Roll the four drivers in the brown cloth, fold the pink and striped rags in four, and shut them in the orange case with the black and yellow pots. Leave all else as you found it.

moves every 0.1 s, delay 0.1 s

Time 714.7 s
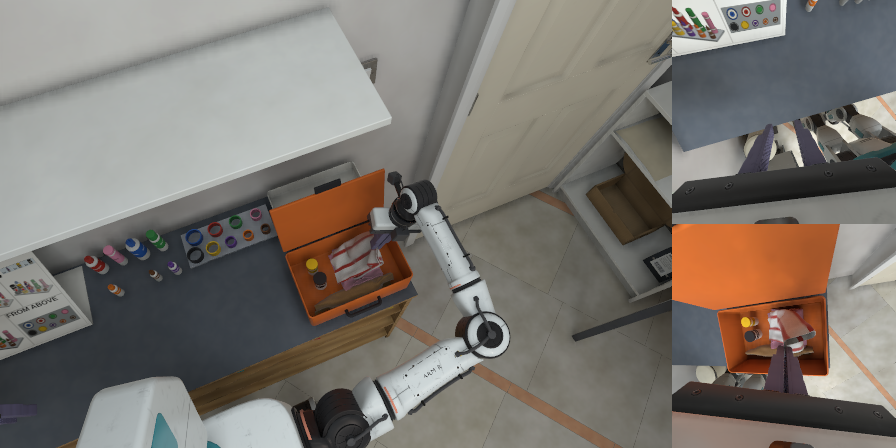C567 R526772349473596497595527515003e571719282 L325772245517598506594483531039e321720168

R514507506501492500500
R514507505501492501500e498496502
R512506504501494501500e498495501
R508503503501496500500e499497502
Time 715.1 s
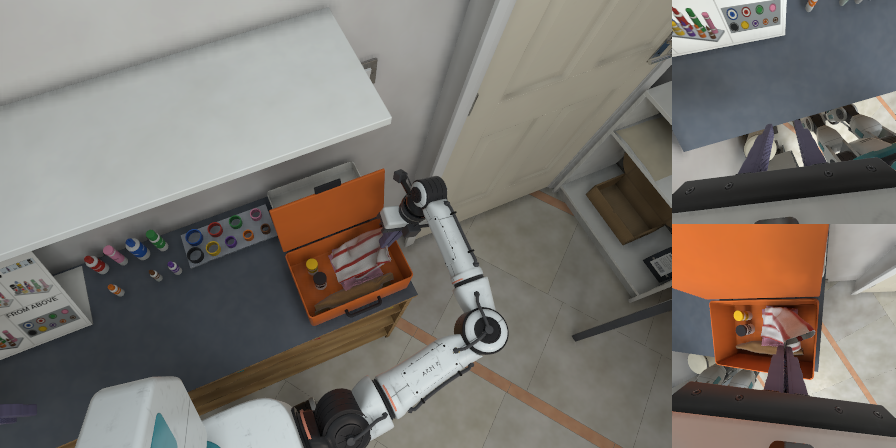C567 R532775351473596494592528526003e571718283 L325772245517598506594483531039e321720168

R503502501
hold
R500500500
hold
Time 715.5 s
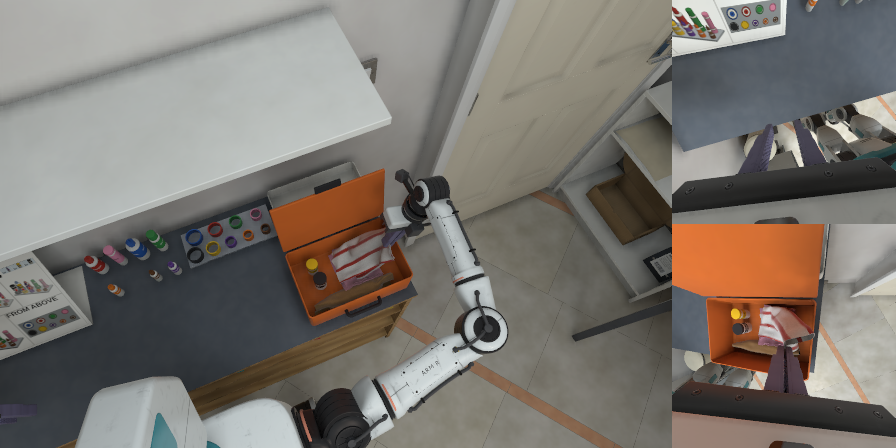C567 R534776352473596494592527529003e570717283 L325772245517598506594483531039e321720168

hold
hold
hold
R503499500500497500500
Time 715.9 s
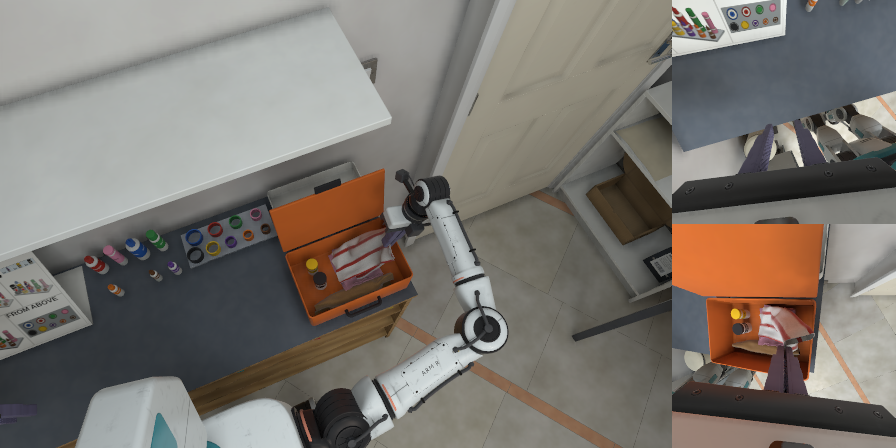C567 R534776352473596494592527529003e570717283 L325772245517598506594483531039e321720168

R505499500500495500500
R507499500500494500500
R510499501500493499500
R511499501500492499500
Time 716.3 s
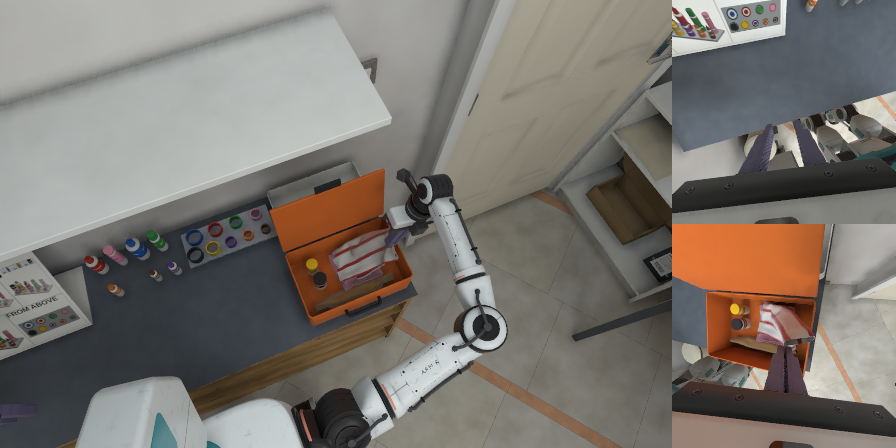C567 R536775352474596492590527535003e570717284 L325772245517598506594483531039e321720168

R511500501500491499500
R511500502501491499500
R511500502501492499500
R511501502500492499500
